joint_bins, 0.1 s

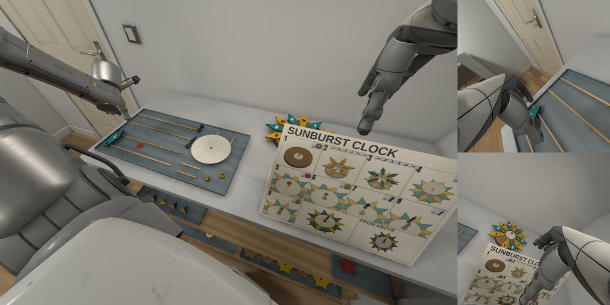R joints 117 48 -65 112 -90 98 -90, 449 1 1242, 0 0 -100, 100 0 0, 104, tips 9 -10 133, 25 112 135, 7 113 135, -11 113 131. L joints 10 126 -59 118 59 -49 129, 344 754 964, 2 0 -100, 1 -100 0, 24, tips 15 -22 122, 17 -79 124, 7 -47 80, -11 -43 71. Torso joints 702. Base. Head 35 48. Camera 118 48 1399, 54 38 -75, 57 -82 0

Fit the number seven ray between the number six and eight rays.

128 128 128 128 128 128 128 255 128 128 128 128 128 128 128 128 128 128 128 128 125 125 120 123 127 131 137 61 128 128 128 128 128 128 128 128 128 128 128 128 128 128 128 128 128 128
